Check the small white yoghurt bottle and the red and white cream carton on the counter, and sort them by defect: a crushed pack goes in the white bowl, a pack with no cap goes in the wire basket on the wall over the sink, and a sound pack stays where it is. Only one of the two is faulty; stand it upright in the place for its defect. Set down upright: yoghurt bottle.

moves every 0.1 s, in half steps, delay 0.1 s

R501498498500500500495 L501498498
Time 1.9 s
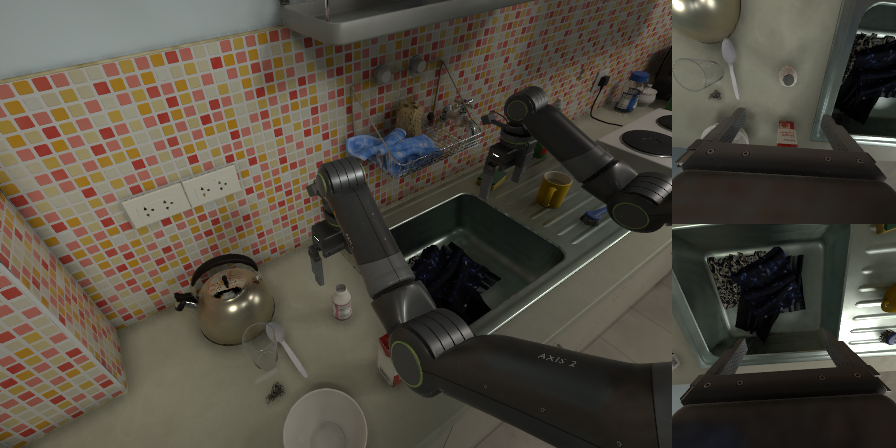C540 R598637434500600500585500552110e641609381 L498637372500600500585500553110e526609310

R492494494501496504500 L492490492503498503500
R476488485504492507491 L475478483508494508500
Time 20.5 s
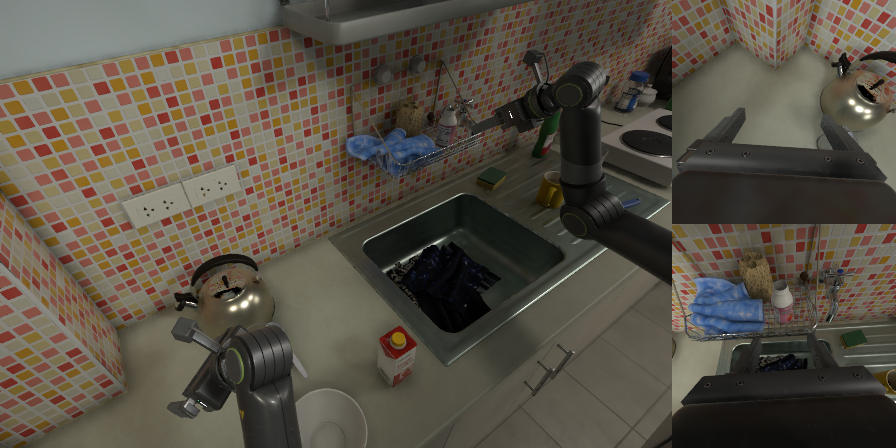C540 R584599448458564564584500554065e634630398 L434642323435571527538500592110e486649253

hold
hold
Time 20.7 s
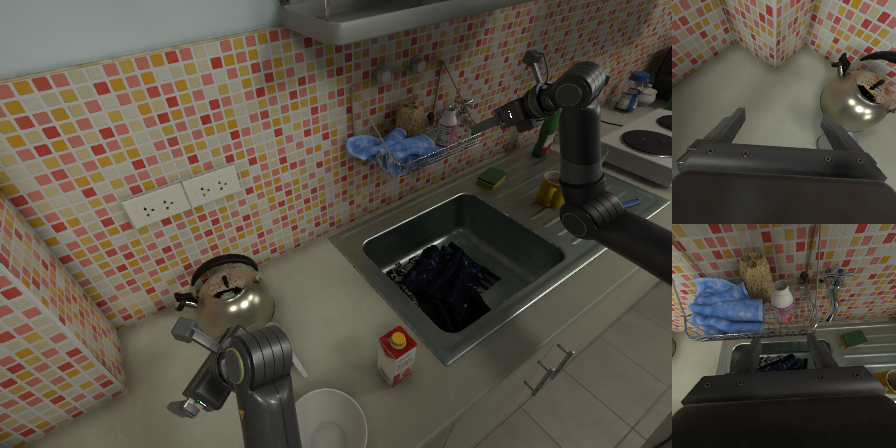C540 R584599448458564564584500554065e634630398 L434642323435571527538500592110e486649253

hold
hold
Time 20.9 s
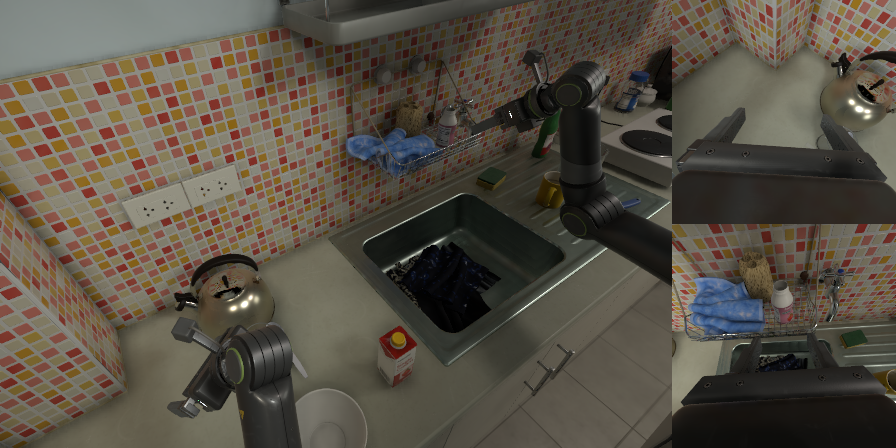C540 R584599448458564564584500554065e634630398 L434642323435571527538500592110e486649253

hold
hold
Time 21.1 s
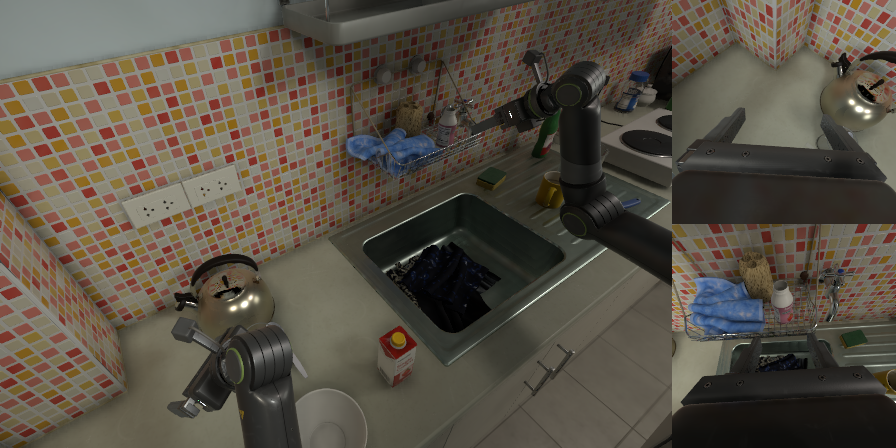C540 R584599448458564564584500554065e634630398 L434642323435571527538500592110e486649253

hold
hold
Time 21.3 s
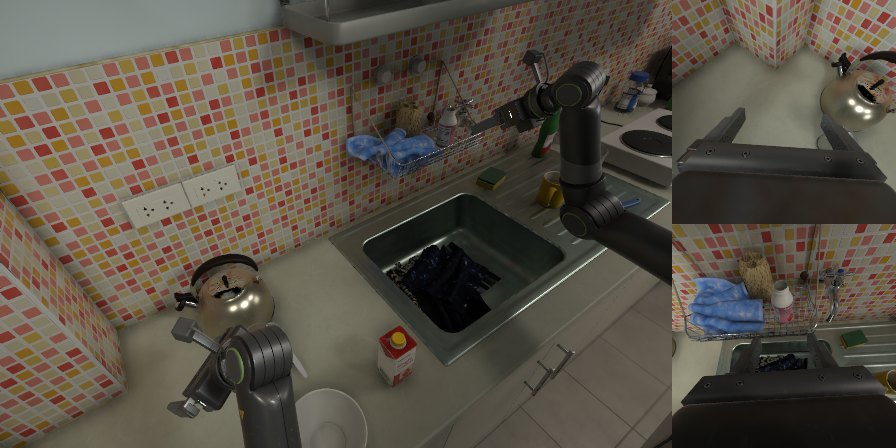C540 R584599448458564564584500554065e634630398 L434642323435571527538500592110e486649253

hold
hold
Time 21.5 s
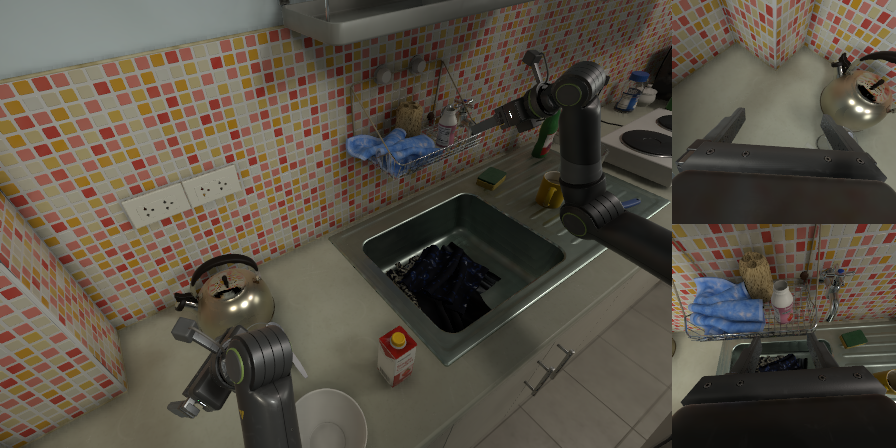C540 R584599448458564564584500554065e634630398 L434642323435571527538500592110e486649253

hold
hold
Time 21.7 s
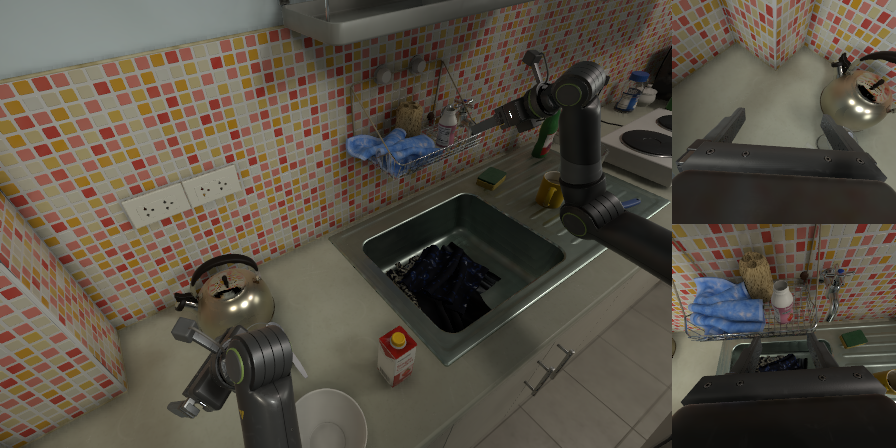C540 R584599448458564564584500554065e634630398 L434642323435571527538500592110e486649253

done
